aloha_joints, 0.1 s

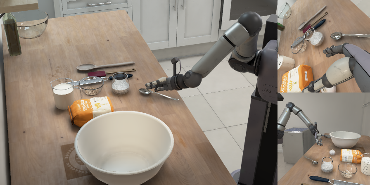R joints 152 -13 -28 122 114 39 62, 397 -443 1046, 53 -83 -19, -74 -35 -57, 81, tips 13 -11 103, 20 89 104, 5 90 105, -9 33 55. Torso joints 715. Camera 1770 297 2038, -73 -41 -55, -49 87 -1
[2.659, -0.226, -0.483, 2.126, 1.995, 0.673, 1.087, 1.00, 0.013, -0.011, 0.103, 0.020, 0.089, 0.104, 0.005, 0.090, 0.105, -0.009, 0.033, 0.055, 0.715]

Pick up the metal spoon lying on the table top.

[2.687, -0.235, -0.526, 2.227, 1.791, 0.271, 0.893, 1.00, 0.013, -0.010, 0.103, 0.020, 0.089, 0.104, 0.005, 0.090, 0.105, -0.009, 0.033, 0.055, 0.715]
